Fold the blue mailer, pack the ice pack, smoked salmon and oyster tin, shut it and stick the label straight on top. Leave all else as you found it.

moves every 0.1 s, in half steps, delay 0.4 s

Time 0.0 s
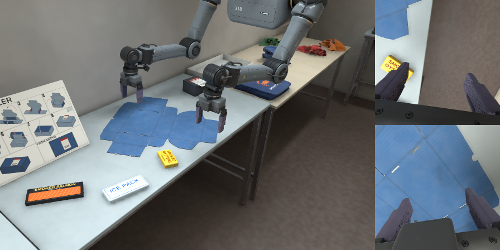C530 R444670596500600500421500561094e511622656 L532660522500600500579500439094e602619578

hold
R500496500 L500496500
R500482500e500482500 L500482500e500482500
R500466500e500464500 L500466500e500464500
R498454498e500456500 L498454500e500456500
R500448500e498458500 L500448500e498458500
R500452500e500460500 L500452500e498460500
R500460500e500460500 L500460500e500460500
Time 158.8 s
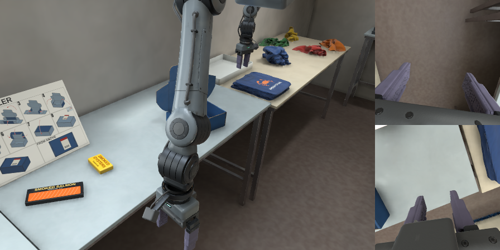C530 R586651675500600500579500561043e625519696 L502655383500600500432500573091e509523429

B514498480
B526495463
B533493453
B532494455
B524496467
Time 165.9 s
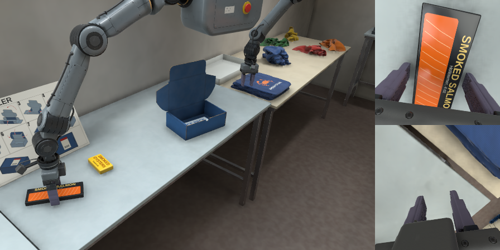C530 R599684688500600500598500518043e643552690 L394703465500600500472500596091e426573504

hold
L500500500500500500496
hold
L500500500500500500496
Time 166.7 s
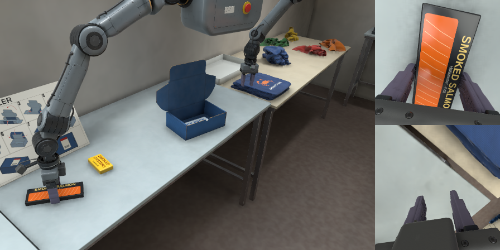C530 R599684688500600500598500518043e643552690 L394703465500600500472500596074e426573504

hold
L500500500500500500496
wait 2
L500472500
L500448500
L494458497
L498486500500500500500
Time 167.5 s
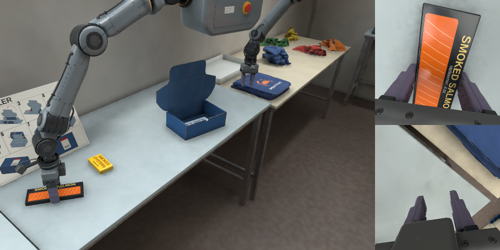C530 R599684688500600500598500518043e643552690 L394703465500600500472500596069e426573504

L504500502
hold
hold
hold
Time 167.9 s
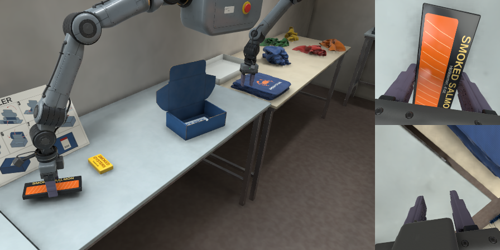C530 R599684688500600500598500518043e643552690 L394696465500600500472500596069e423564503

hold
L500498498
hold
hold
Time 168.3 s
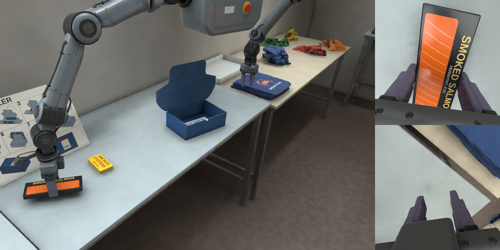C530 R599684688500600500598500518043e643552690 L394696465500600500472500596069e423564503

hold
R500496500 L500496500
R500486500e500486500 L500486500e498488502
R500474500e500474500 L498472500e500474502
R500462500e500462500 L498462500e500462500
R500452500e502454500 L500452500e496450500
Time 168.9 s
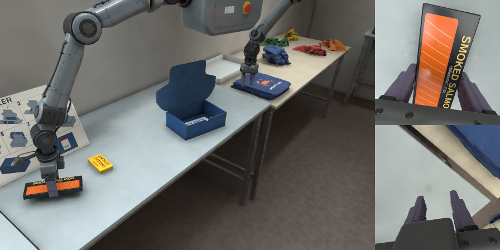C530 R599684688500600500598500518043e643552690 L394695465500600500472500596069e423564503

R500454500e502456500 L500454500e496452500
R498464498e500464500 L498462500e500462500
R498466498e500466500 L502466500e500466500
R500466500e500466500 L500464500e500464500
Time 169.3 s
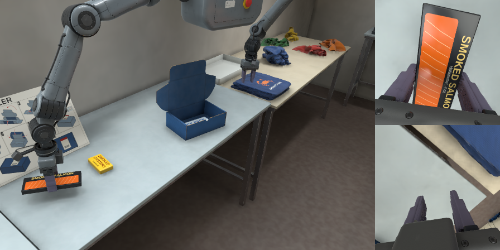C530 R599676688500600500598500518043e644546690 L394689465500600500472500596069e423558504

R500466500e500464500 L498464500e500462500
R500466500e500466500 L500464500e500464500
R500466500e500464500 L500464500e500464500
R500466500e500466500 L500466500e500466500
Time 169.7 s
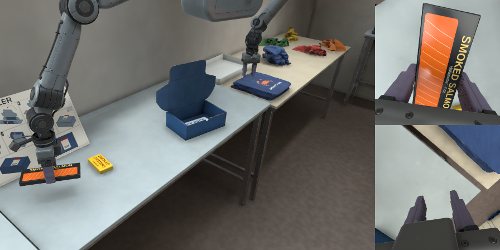C530 R599668688500600500598500518043e644537690 L394680465500600500472500596069e422549503

R498466502e500468500 L500468500e500468500
R500468498e500468500 L500466500e500466500
R500468500e500468500 L500466498e500466500
R500472500e500470500 L498470500e502470500
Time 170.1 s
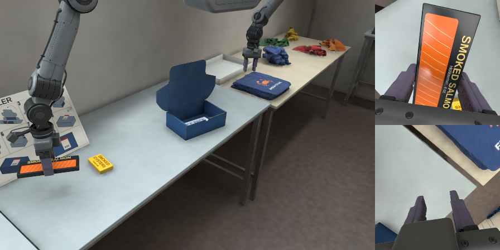C530 R599660688500600500598500518043e644529690 L394672465500600500472500596069e422541503

R500482500e498478500 L500480500e506482503
hold
R500500500
hold
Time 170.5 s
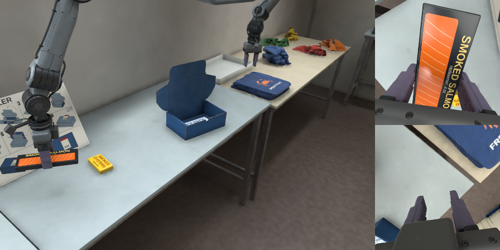C530 R599652688500600500598500518043e644521690 L394664465500600500472500596069e422533503

hold
hold
L533494517500498500500
L567492537500496500500
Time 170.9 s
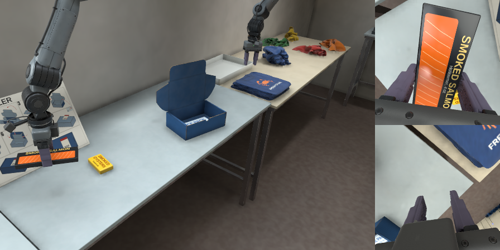C530 R599651688500600500598500518043e643519690 L394663465500600500472500596069e423532504

L589492553500494500500
L603492562500494500500
L608492569500494498500
L608494573500492498500
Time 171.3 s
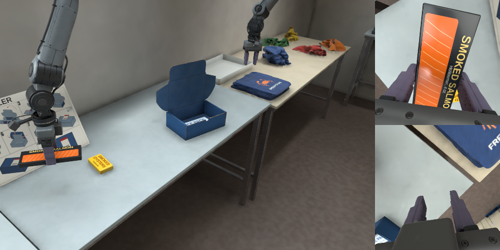C530 R599651688500600500598500518043e643519690 L399662468500600500471500596069e422529503

L605498576502492500500
L603500578502492500500
L603502580500492498500
L599504582500494498500
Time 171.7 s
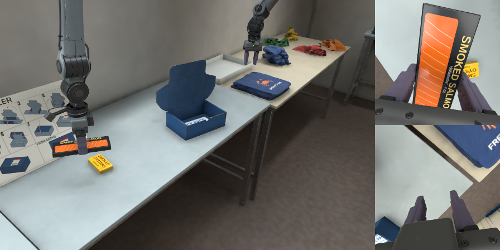C530 R599651688500600500598500518043e643519690 L421661482500600499466501594069e419519503

L597504582500494500500
L596506584500492500500
L594508587502492498500
L592510587502492498500
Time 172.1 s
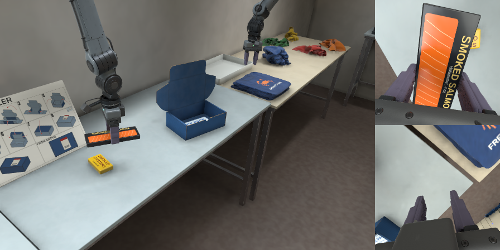C530 R599651688500600500598500518043e643519690 L444661500500600500460500592069e419519503

L590510589500494500500
L590512591500494500500e529580513
L588514593500492500500
L585514595500492500500
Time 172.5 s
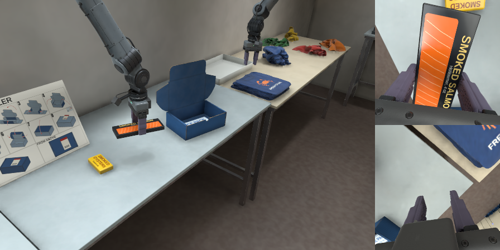C530 R599651688500600500598500518043e643519690 L465662519500600500455500589069e422528503

L585516595500492500500
L581518596500494500500
L579520598500494500500
L577522600500492500500
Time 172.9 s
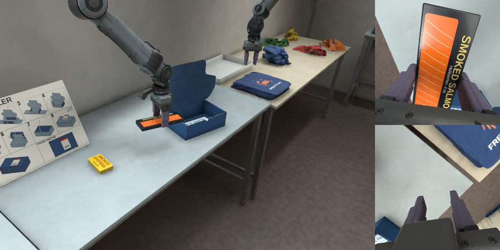C530 R599651688500600500598500518043e643519690 L485665540500600500450500587069e429545505

L575524602500492500500
L573524601500494500500
L567524601502494500500
L561524596502492500500
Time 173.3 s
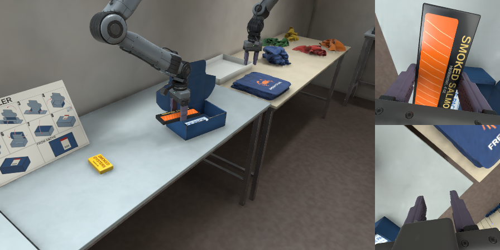C530 R599651688500600500598500518043e643519690 L503670561500600500446500584069e441565512

L549522581500494500500
L536518562500496498500
L517510532
hold
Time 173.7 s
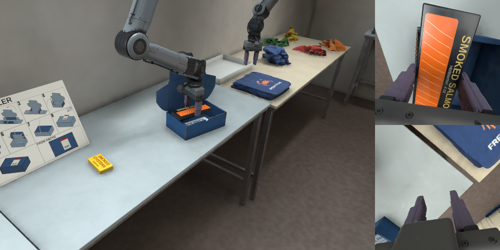C530 R599651688500600500598500518043e643519690 L518676584500600500441500581069e458581525

hold
L500498500
hold
hold
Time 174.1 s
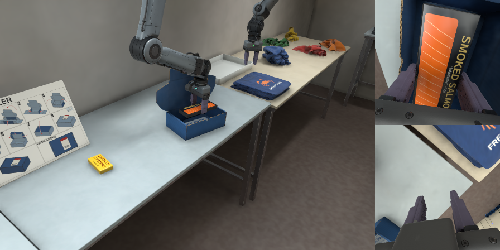C530 R599651688500600500598500518043e643519690 L525679595500600500439500579069e469588534

hold
L502498502
hold
L500500500
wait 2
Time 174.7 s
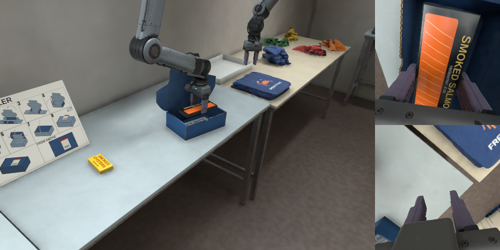C530 R599651688500600500598500518043e643519690 L524679595500600500439500579069e469588534

L500530502
L498562504
L498570504
L498562504
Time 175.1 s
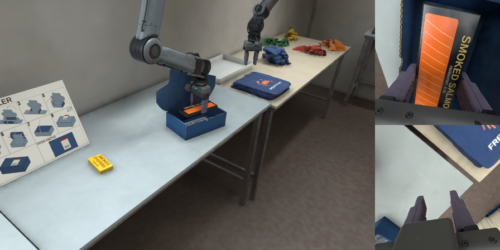C530 R599651688500600500598500518043e643519690 L525679595500600500439500579069e469588534

L498550502
L498536500
L500518500
hold
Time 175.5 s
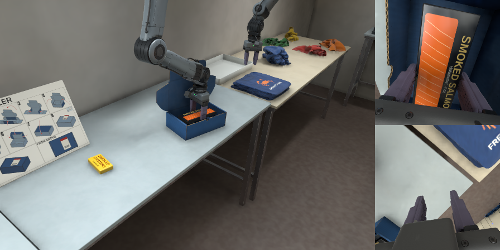C530 R599651688500600500598500518043e643519690 L524690596500600500439500579069e473589537

hold
L500500500
hold
hold
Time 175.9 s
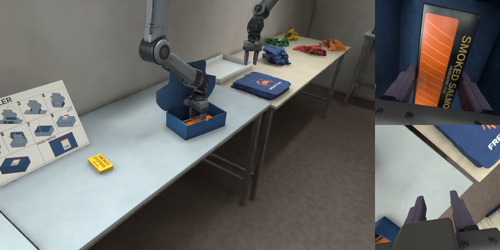C530 R599651688500600500598500518043e643519690 L524698596500600500439500579069e476590540

hold
L500500500500500500515
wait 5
L500498500
L500470500
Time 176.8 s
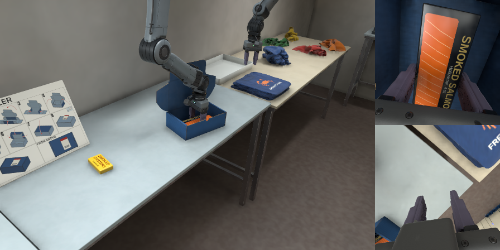C530 R599651688500600500598500518043e643519690 L524698596500600500439500579077e476590540

L502434496
L506416484498496502497
L509412469498488502500
L490436437500476500500
L457470401500464500500
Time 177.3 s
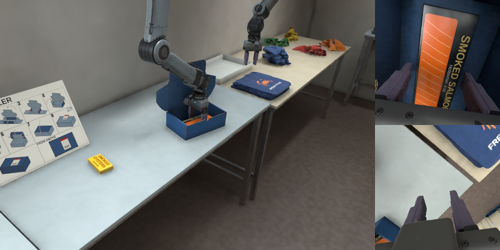C530 R599651688500600500598500518043e643519690 L524695596500600500439500579084e475590539

L430494387500458500500
L418504394500456500500
L413508403500456500500
L409508405500456500500
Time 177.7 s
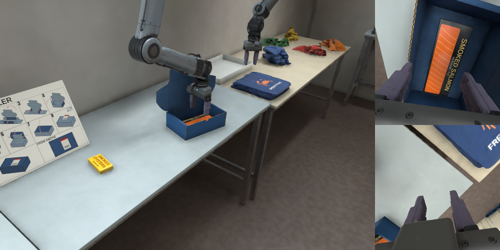C530 R599651688500600500598500518043e643519690 L524678589500600500432500573082e467586530

L404506406500458500500
L402508408500458502500
L404508412500458502500e451432467
L404508412500458500500
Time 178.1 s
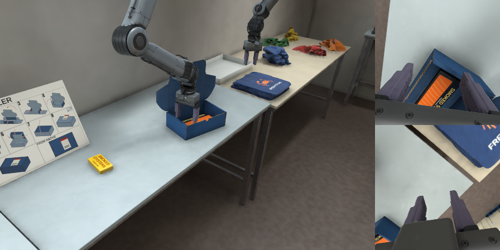C530 R599651688500600500598500518043e643519690 L507678565500600500411500546081e458572510

L398508414500456500500
L400508414500456500500
L399508418500456500500
L395510420500456500500
